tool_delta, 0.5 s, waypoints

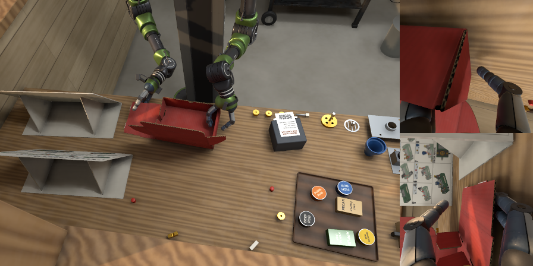R -322 1003 730, -58 46 -67, -4 81 58, 66, tips 0 -42 146, 12 41 146, -12 41 147. L 30 1009 632, -32 87 -37, 92 19 -34, 39, tips 0 28 145, 12 -28 147, -12 -27 146. Base. Camera 1057, -4 86 51, 100 4 0

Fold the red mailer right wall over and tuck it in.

R500500500500500500499t500501500i500499501m500500500 L474490449504505501501t500500500i500499500m500500500
